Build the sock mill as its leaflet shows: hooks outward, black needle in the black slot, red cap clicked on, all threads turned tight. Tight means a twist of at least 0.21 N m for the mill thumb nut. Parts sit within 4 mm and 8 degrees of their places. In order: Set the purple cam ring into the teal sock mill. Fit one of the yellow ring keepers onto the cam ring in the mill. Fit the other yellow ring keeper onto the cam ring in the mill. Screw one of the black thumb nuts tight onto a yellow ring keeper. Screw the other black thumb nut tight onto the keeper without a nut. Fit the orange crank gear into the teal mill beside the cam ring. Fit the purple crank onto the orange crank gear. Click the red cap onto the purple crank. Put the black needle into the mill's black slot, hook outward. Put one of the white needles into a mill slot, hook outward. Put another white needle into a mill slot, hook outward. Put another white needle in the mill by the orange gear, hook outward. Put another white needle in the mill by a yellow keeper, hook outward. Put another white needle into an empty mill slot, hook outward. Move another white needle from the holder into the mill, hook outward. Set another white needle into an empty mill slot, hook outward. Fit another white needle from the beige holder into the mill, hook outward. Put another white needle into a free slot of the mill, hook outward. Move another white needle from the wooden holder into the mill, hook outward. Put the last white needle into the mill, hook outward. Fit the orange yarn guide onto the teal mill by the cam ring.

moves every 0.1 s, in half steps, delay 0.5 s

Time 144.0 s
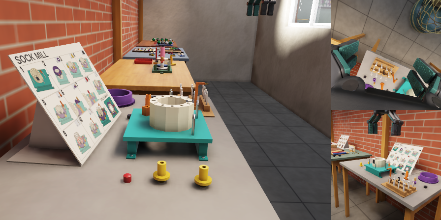C517 R596487561500600500515500401112e644394456

hold
B504500498
B514500493
B527500486
R494502499 B539499479
R496502500 B550499473
B557498471
B561498468
R500500500 B563498469
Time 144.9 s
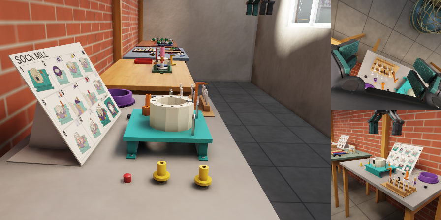C517 R593486563499600500513500401112e638394457

B560498471
B554499473
B545499478
B534499482
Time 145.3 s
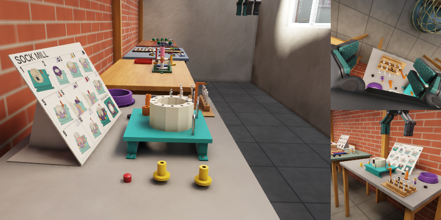C517 R582487571499600500505500400112e618394462

R501498498 B521500489
hold
hold
hold
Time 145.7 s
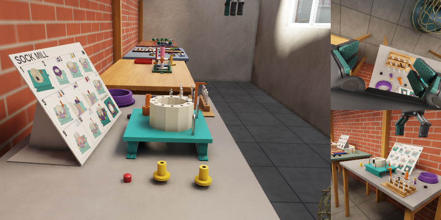C517 R570487580500600500497500400112e598394468

hold
hold
hold
hold
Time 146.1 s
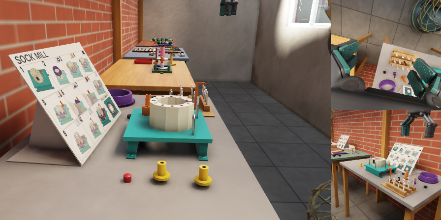C517 R568487582500600500495500400112e593394469

R482516492500500500497
R459536483500500500490
R434548474e461524487
R418548467500500500493e453530482
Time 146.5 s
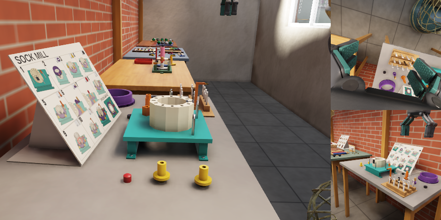C517 R568487582500600500495500400112e593394469

R404550459e450534479
R397552458500500500492e450536479
R395550458e449538480
R393550458502500501492e460530489
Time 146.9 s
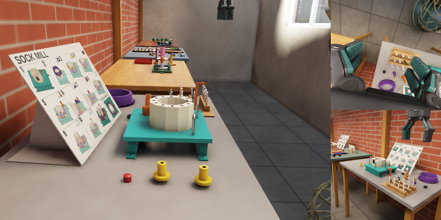C517 R560493579500600500495500400102e588397468

R394550456e465528494
R394548456499500502493e469526501
R391550457e472520512
R393552458499500502492e478514522
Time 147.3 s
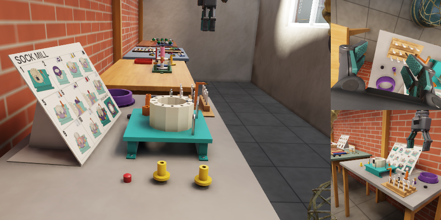C517 R539504570501600500495500400086e577405464

R393550458
R393550458501500503493
R393550458e448550494
R393552458501500503493e452548503
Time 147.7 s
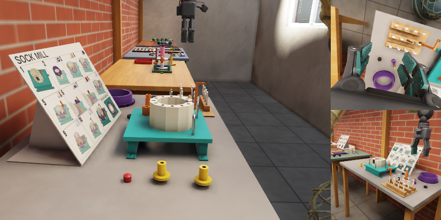C517 R516515561501600500494500400070e570411464

R393554458e455548511
R396556459e453554510
R396558459e450564504
R396560457e447570504
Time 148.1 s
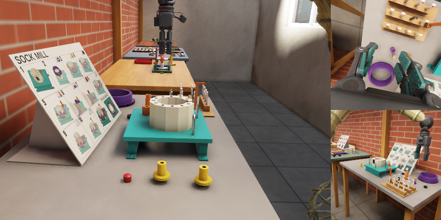C517 R493526551501600500494500400054e560419465

R399562459e450572506
R404566462e451574509
R417566469e457570510
R432562473e464562511
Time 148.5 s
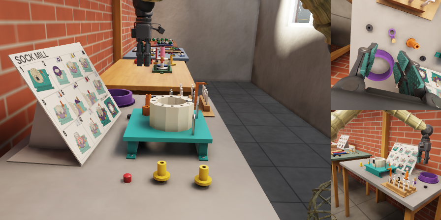C517 R471539542501600500494500400047e550431466

R457554482e474548508
R477542492
R489522499
hold
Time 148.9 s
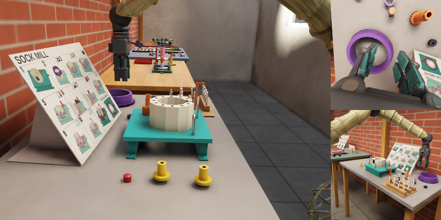C517 R451553534501600500494500400047e539447468

R500498500500500500500
hold
hold
R498518499500500500494
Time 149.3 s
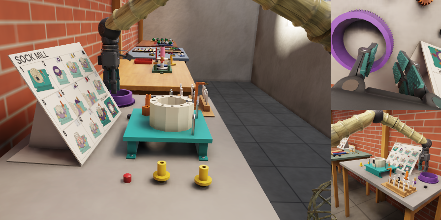C517 R445562531500600500494500400047e535455469

R498536496500500500483
R498542496
R499534497
R501516498
hold
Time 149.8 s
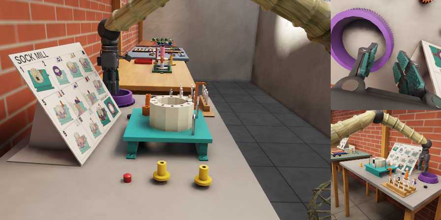C517 R444563531500600500494500400047e535456470

hold
R501500498500500500477
hold
hold
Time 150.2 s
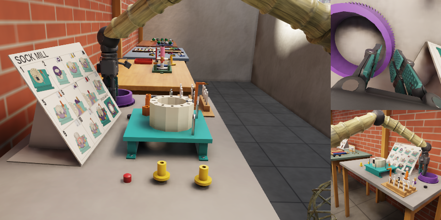C517 R444571531501600500494500400030e533459471

hold
hold
hold
hold
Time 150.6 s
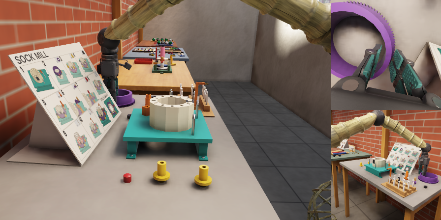C517 R444571531500600500494500400022e533459470

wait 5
R500492500
R500480500
R502446497e511478485
R503412490502504501500e521460475
R508384477502510501500e530444467
R515378469503514499500e537438463
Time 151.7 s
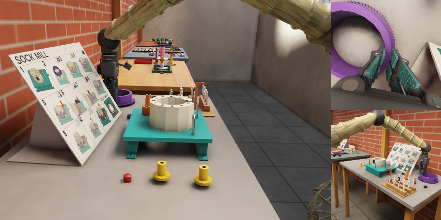C517 R444571531501600500494500400013e533459471

R523384456501522498500e549420475
R529394441501530498500e562402492
R536404424500538500500e572396495
R543416412500542500500e576402492
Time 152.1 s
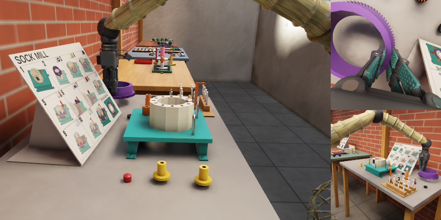C517 R445555529500600499491499400013e537451467

R546434402501546498500e575412490
R548446396501552498500e574422487
R551462391501554498500e570434487
R552472385500554500500e567442487
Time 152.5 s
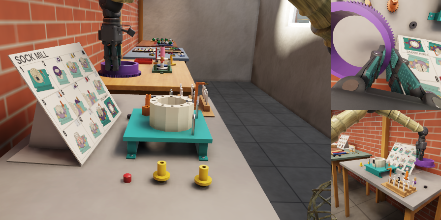C517 R451532517500600500469499405013e550432463

R553484383500556500500e562450489
R555492384501556498500e555456492
R555504384499556497500e547464494
R554512386499556497500e539472497
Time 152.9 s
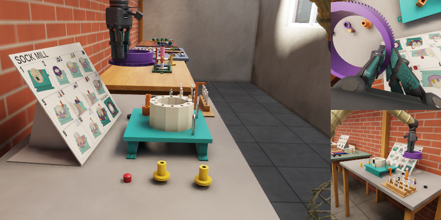C517 R461521495500600500437500423013e566415460

R553526387499556497500e531480499
R550534393500552500500e519486504
R544546407500546500500e505494512
R534552428499536497500e489504519
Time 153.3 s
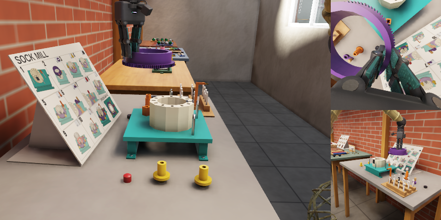C517 R473519471500600500411500455013e578405457

R520552456498520496500e476510526
R508544482498508499500e476512518
R503524495
hold
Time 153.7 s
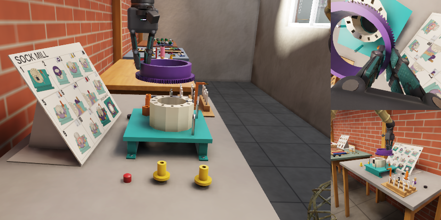C517 R483526449499600501400499492013e583402457

hold
R500498500499500497500
hold
hold
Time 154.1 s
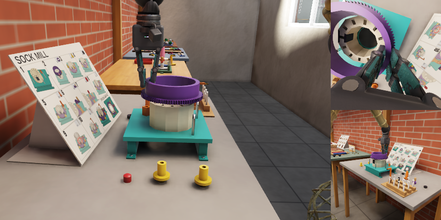C517 R486536443499600500400499502013e580404460

R501502498
R501508498499500497500
R501512498
R500514500
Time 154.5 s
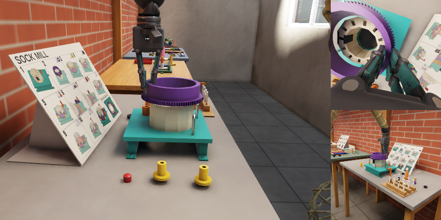C517 R486536443500600499400500502013e579404460

R500514500
R500514500
R501516498
R503516499
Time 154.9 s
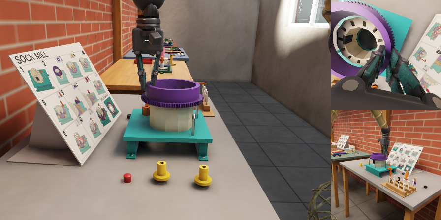C517 R486537443501600499400501502013e578405460

R503516499
R500514500
hold
hold
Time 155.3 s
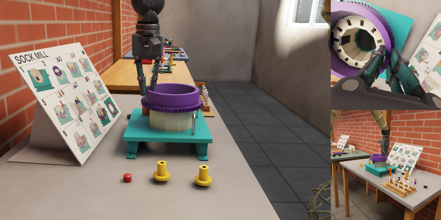C517 R485541443501600499400501502013e576406460

hold
hold
hold
R507498499
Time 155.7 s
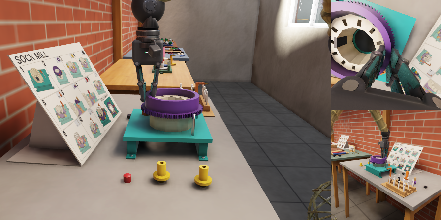C517 R485544443501600499400501502013e574408459

R512496500
R514496499
R516498500501500498510
R519498499
R516498500
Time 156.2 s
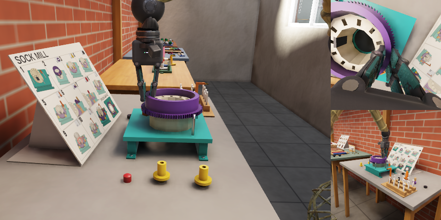C517 R486544443501600499400501502013e575407459

R513500501500498496500
R516500500
R519500499
R522500498500500496507
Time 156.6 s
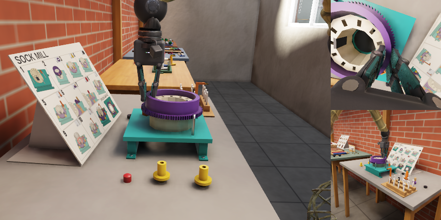C517 R487544443499600499400499503024e577406458

R523500499
R526500499500498496512
R521500500
R519500499500500496504
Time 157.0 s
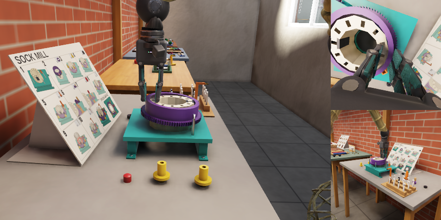C517 R488544443498600499400498502026e577406459

R521500500500500496500
R518500501500500496503
R519500499
R513500501
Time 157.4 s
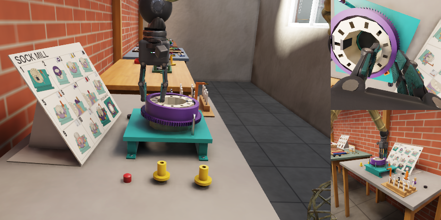C517 R489544443498600499400498502041e578405459

R513506501
R513510501
R513518501
R513526501500498496500
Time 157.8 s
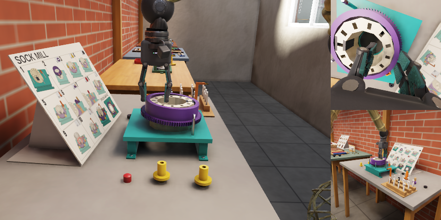C517 R491544442499600499400499502052e579405458

R513528501
R513524501
R513526501
R513530501
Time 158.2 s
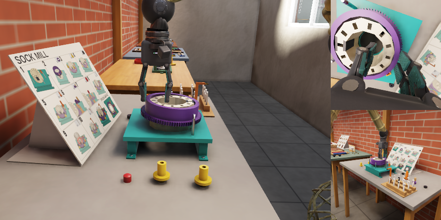C517 R491545442498600499400498502052e578405458

R515528502
R515524502e485512503
R515522502e485510503
R513520501e487510499
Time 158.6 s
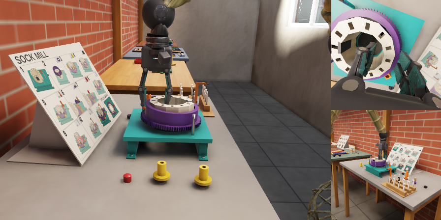C517 R491549442498600499400498502052e576407458

R515518502e489510499
R515520502e489510499
Re489508499
hold
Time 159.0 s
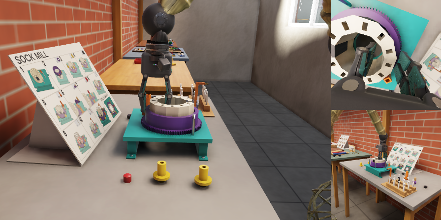C517 R491553442498600499400498502052e574408458

hold
hold
R502508504
R494506503
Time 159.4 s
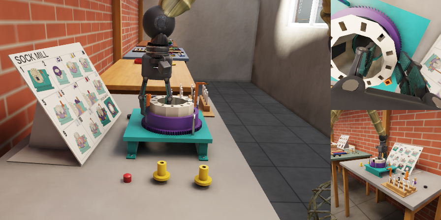C517 R491554442497600499400497502053e573409458

R494504503
R496500500501500498504
hold
hold
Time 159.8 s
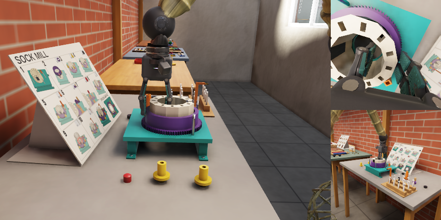C517 R491554442498600499400498502051e573409458

hold
hold
R500500500
R500498500
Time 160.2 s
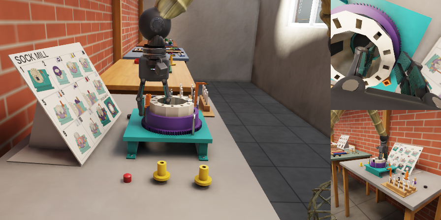C517 R490555442500600499400500502054e572410458

R500482500
R500462500
R500442500
R501434494
R504440472500496500500
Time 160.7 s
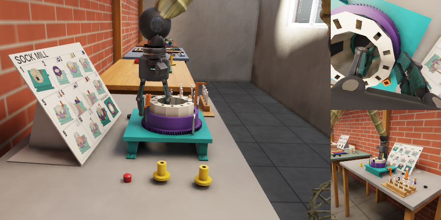C517 R490555443500600499400500502054e571410458

R508456445501490498496e524488491
R511476416501486498500e505498499
R512496399500482500496e491506500
R513512392500480500500e479514497
